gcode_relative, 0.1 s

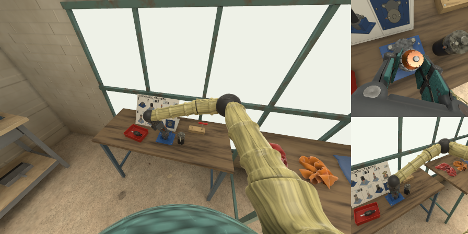R 810 21 119, 25 -35 -90, -81 -58 0, 40. Camera 135 -9 826, 76 -8 -64, -10 -99 0

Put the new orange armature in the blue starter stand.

G91 G1 X0.3 Y-0.4 Z-2.8 A0.0 B0.0 C0.0 S0.0
